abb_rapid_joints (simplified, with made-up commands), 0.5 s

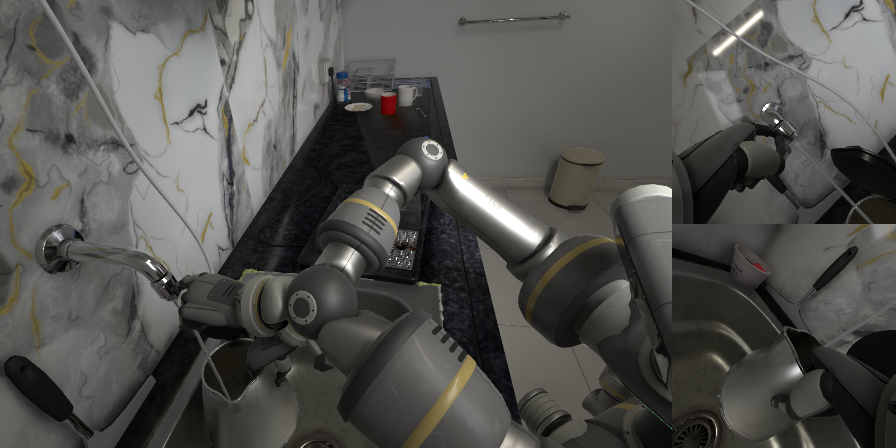R joints 11 136 37 103 84 -54 70, 801 -267 50, 1 -2 -100, 97 -25 2, 0, tips 12 32 104, 15 44 104, 3 42 105, -11 42 103, -23 56 91. L joints 159 -10 -81 50 -115 42 -143, 864 -269 234, 44 -36 -82, -64 52 -57, 0, tips 28 -65 79, 24 -92 102, 4 -34 54, -8 -32 49, -18 -31 46. Torso joints 29. Camera 790 103 588, -26 -79 -56, -93 35 -7
T_ROB_R: MoveAbsJ [10.6,136.1,37.0,103.4,84.0,-53.6,69.8], v10, fine, tool0;
T_ROB_R: g_MoveTo 0.0;
T_ROB_R: Set_thumb [12.1,32.1,103.9];
T_ROB_R: Set_index [14.7,43.6,104.1];
T_ROB_R: Set_middle [3.2,42.4,104.7];
T_ROB_R: Set_ring [-10.6,42.4,102.9];
T_ROB_R: Set_little [-23.2,56.1,91.5];
T_ROB_L: MoveAbsJ [159.1,-10.4,-81.3,50.3,-114.7,41.9,-143.2], v10, fine, tool0;
T_ROB_L: g_MoveTo 0.0;
T_ROB_L: Set_thumb [27.9,-65.1,78.8];
T_ROB_L: Set_index [24.1,-92.0,102.4];
T_ROB_L: Set_middle [4.3,-33.7,54.0];
T_ROB_L: Set_ring [-8.2,-31.8,49.2];
T_ROB_L: Set_little [-18.4,-31.5,45.7];
Set_torso [29.0];

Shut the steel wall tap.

T_ROB_R: MoveAbsJ [10.6,136.2,36.9,103.4,82.9,-53.5,70.4], v20, fine, tool0;
T_ROB_R: g_MoveTo 0.2;
T_ROB_R: Set_thumb [12.9,61.5,87.8];
T_ROB_R: Set_index [16.5,29.3,97.1];
T_ROB_R: Set_middle [4.4,35.6,101.7];
T_ROB_R: Set_ring [-9.4,35.8,99.7];
T_ROB_R: Set_little [-22.6,55.3,91.4];
T_ROB_L: MoveAbsJ [157.7,-14.3,-80.1,40.4,-110.5,39.3,-151.8], v80, fine, tool0;
T_ROB_L: Set_thumb [27.9,-65.0,78.8];
T_ROB_L: Set_index [24.9,-92.1,101.2];
T_ROB_L: Set_middle [4.3,-33.7,53.9];
T_ROB_L: Set_ring [-8.2,-31.1,49.2];
T_ROB_L: Set_little [-17.8,-31.1,45.7];
